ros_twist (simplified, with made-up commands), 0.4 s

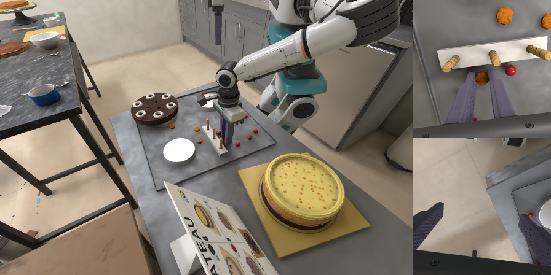R 372 -15 218, 0 0 -100, 0 100 0, 128. L 325 475 19, 0 0 -100, 50 -87 0, 21. Base. Camera 332 985 545, 9 -70 -71, -100 -8 -5

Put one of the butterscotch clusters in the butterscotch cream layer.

right_twist: {linear: {x: 0.000, y: 0.000, z: 0.000}, angular: {x: 0.00, y: 0.00, z: 0.00}}
right_gripper: {position: 0.128}
left_twist: {linear: {x: 0.000, y: 0.000, z: 0.033}, angular: {x: 0.00, y: 0.00, z: 0.00}}
left_gripper: {position: 0.017}
cmd_vel: {linear: {x: 0.000, y: 0.000}, angular: {z: 0.000}}
